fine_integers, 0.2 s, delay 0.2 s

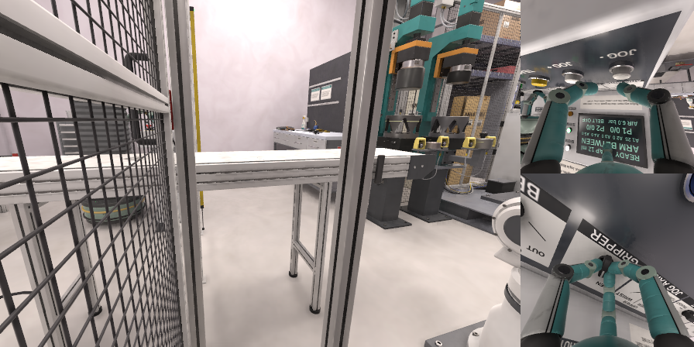R 607 -115 942, 12 0 -99, -12 99 -1, 7, tips 0 -16 146, 8 6 143, -6 7 143. L 463 251 969, 73 -24 -64, -3 92 -38, 91, tips 0 25 146, 21 -12 147, -96 -56 128. Base. Camera 903 -2443 1014, 25 94 -24, 97 -26 1
60748,-11532,94160,-1791,30122,-63,723,0,-1613,14590,753,557,14325,-569,741,14321,46290,25142,96928,-2327,22984,-4376,9086,0,2482,14629,2096,-1213,14678,-9640,-5552,12779,0,0,0

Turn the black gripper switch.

61062,-11633,94340,11286,28133,704,0,0,-1062,14387,546,373,14226,-619,138,14169,46246,25153,96948,-2321,22981,-4366,9109,0,2501,14634,2086,-1195,14670,-9727,-5596,12657,-2,2,-2
